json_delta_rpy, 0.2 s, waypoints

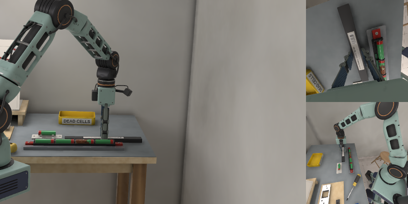R 556 -2 29, 0 0 -100, -73 -69 0, 32. Base. Camera -875 -1145 566, 82 53 -22, 56 -83 6

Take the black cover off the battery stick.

{"arm": {"position": {"x": 0.0, "y": 0.0, "z": -4.0}, "rotation": {"roll": 0.0, "pitch": -0.1, "yaw": 0.0}, "grip": 0.34}, "base": {"forward": -0.2, "left": 0.0, "turn_left": 0.0}}
